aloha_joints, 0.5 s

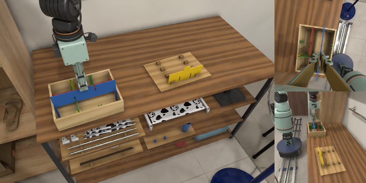R joints 38 28 131 0 20 49, 469 -341 157, 0 0 -100, -100 -4 0, 3. Torso joints 101. Camera -143 -349 784, 61 -23 -76, -33 -94 2
[0.662, 0.493, 2.289, 0.004, 0.356, 0.863, 0.02, 0.101]

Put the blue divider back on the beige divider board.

[0.707, 0.456, 2.194, -0.004, 0.499, 0.825, 0.00, 0.101]
